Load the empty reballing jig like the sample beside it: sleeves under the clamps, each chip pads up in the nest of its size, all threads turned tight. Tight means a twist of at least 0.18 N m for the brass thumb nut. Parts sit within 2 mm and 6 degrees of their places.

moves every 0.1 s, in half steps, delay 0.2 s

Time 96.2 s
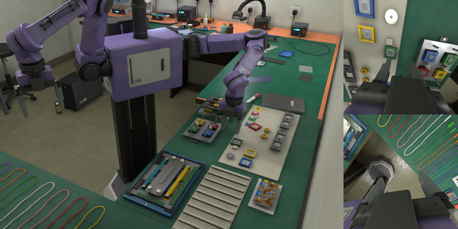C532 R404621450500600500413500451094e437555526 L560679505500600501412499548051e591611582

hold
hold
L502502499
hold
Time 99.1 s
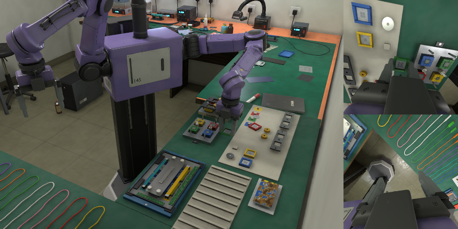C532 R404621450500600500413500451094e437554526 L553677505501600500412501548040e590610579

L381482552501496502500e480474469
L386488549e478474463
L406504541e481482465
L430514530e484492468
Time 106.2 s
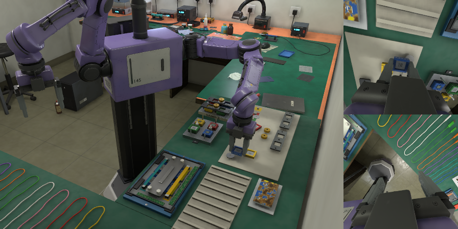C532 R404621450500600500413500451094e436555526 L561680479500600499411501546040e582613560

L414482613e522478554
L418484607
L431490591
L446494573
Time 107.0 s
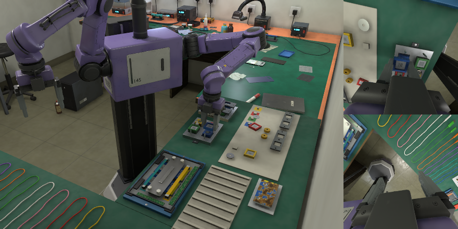C532 R403621450500600500413500451094e437554526 L538675509500600499411500546040e588606575

hold
L498514501
L498530501
L498540501e501524491
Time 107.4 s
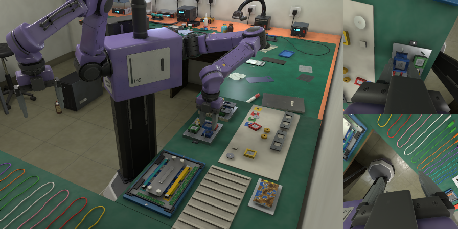C532 R404621450500600500413500451094e437554526 L537676510500600500411500546040e588606575

L500540500
L500532500
L500522500
hold
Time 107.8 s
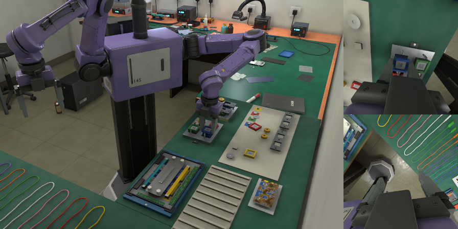C532 R404621450500600500413500451094e437555526 L537681510500600500411500546040e588608574

L500506500
hold
hold
hold
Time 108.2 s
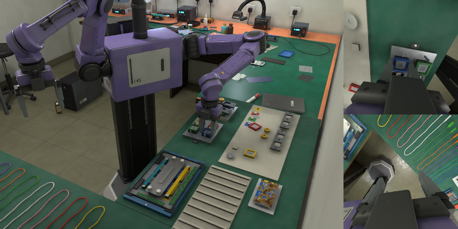C532 R404620450500600500413500451094e436555526 L537684510500600500411500546040e588610574

L500500500500500500510
L500500500500500500506
hold
hold
L500486500
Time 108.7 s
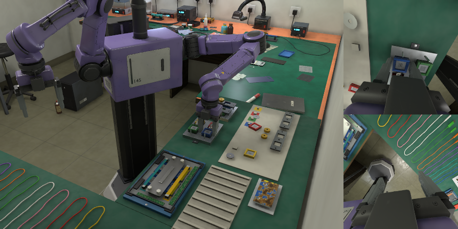C532 R404621450500600500413500451094e436555526 L537684510500600500411500546046e588610574

L504460499
L522446485500500500505
L552450462e500488506
L582470440e499502498
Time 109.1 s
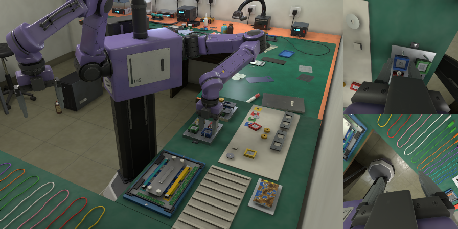C532 R404621450500600500413500451094e436555526 L537681510500600500411500546046e588609574

L601492427e501518491
L610508421e498522482
L613514418e494526472
L611518421e490524467
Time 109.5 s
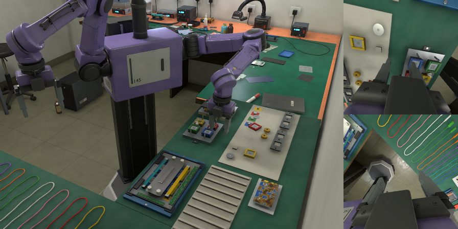C532 R404621450500600500413500451094e436555526 L549676501499600500411499546051e588608574

L608520422e486524462
L596522431e485526459
L579522443
L556518460
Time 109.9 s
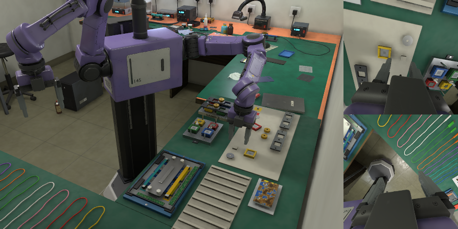C532 R404621450500600500413500451094e437555526 L566679488499600500411499546051e587612570

L532512477
hold
hold
hold
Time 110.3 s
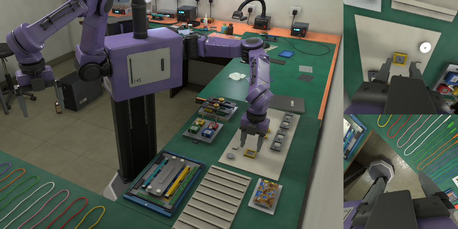C532 R404621450500600500413500451094e437554526 L575681482499600500411499546051e585615565

hold
L500516500
L499532498
L499540498
L499536498
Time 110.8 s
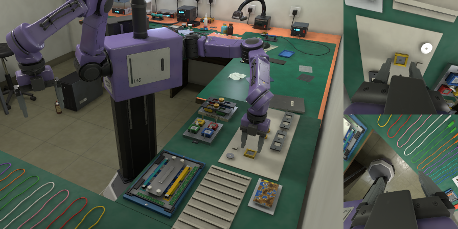C532 R404621450500600500413500451094e437554526 L576682482500600500411500546051e585615565

L500526500
hold
hold
L500502500
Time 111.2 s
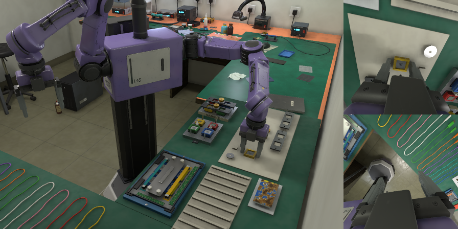C532 R404621450500600500413500451094e437554526 L575688482500600500411500546051e585617564

L500502500500500500485
hold
hold
hold
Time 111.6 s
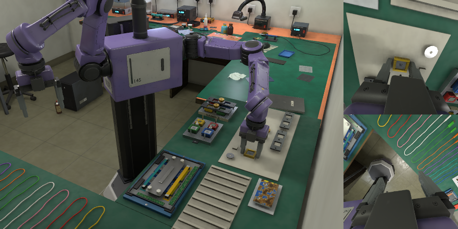C532 R404621450500600500413500451094e437554526 L575688482500600500411500546039e585618564

hold
L500500500500500500496
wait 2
L488480513
L472460529e513480529
L447446558e522472547
L425448581e524468559
L409456600e524468566
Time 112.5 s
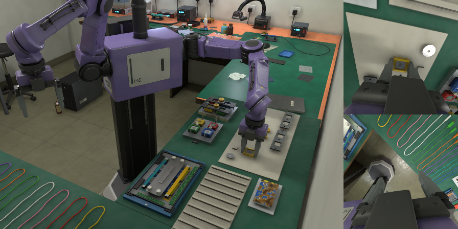C532 R404621450500600500413500451094e437555526 L574686483500600500411500546040e585616565

L403466606e522474564
L400472609e518478561
L398474610e511474553
L397474613e507474547
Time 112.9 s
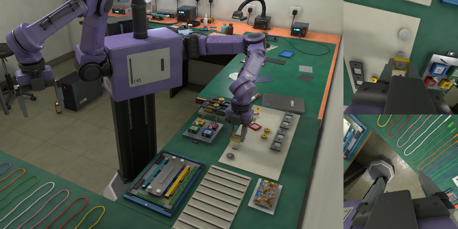C532 R404620450500600500413500451094e436555526 L561679497500600499411501546040e589611575

L397476613e504476541
L400480609e504482533
L404486604e499482520
L421500587e500490513
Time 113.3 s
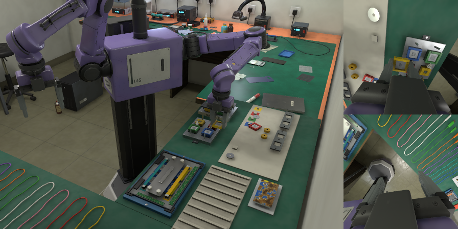C532 R404621450500600500413500451094e436555526 L545675514500600499411501546040e591608584

L439514567
L464516541
L482512520
hold
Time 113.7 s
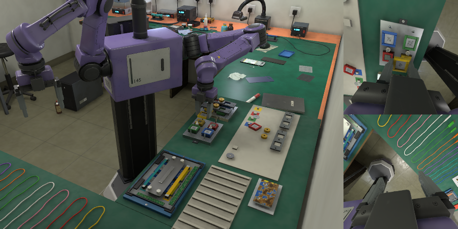C532 R403621450500600500413500451094e436555526 L532674528500600499411501546040e591606586

hold
hold
hold
L500516500
